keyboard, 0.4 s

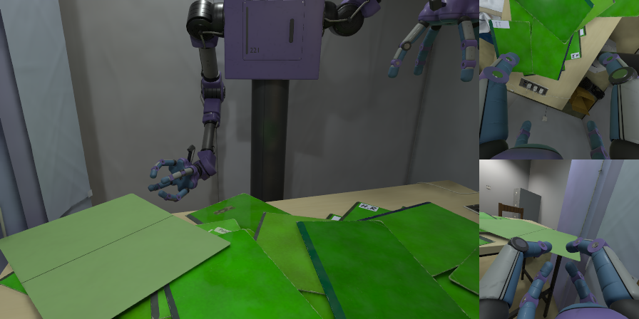R -275 419 970, -49 -10 -86, -76 53 37, 46, tips 0 -33 179, 32 0 179, 0 32 179, -33 0 179. L 495 40 794, 0 100 0, -100 0 7, 195, tips 0 110 179, 110 0 179, 0 -110 179, -110 0 179. Camera 1200, 0 32 95, 100 0 0

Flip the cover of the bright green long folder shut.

R> a18 f17 s12 k2 e10 l12
